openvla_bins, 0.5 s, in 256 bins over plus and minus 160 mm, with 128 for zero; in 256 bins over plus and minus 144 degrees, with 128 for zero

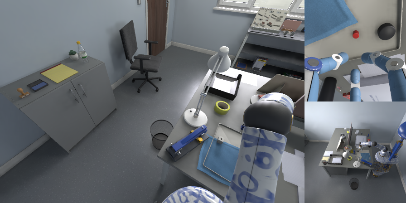R 580 231 672, 15 84 53, 99 -17 -1, 28, tips 0 -22 146, 18 10 146, -19 11 146. Base. Head 31 46. Camera 764, 0 -70 -72

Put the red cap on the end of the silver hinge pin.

129 143 144 109 138 118 53 128 127 129 131 129 129 127 129 129 128 128 128 128 128
